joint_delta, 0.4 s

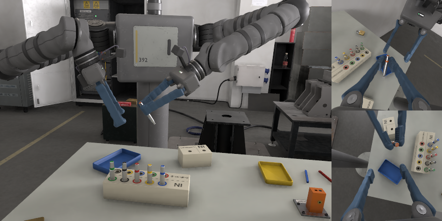R joints 64 49 -56 115 -119 105 -66, 461 -137 149, -3 44 -90, 100 7 0, 82. L joints 110 35 -122 117 -69 10 -12, 487 -60 179, 16 -82 -55, -95 -28 14, 10. Camera 1208 -94 378, -95 12 -28, 12 99 2

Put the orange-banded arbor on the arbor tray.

R476662536509590502366500 L682177326426592443770490
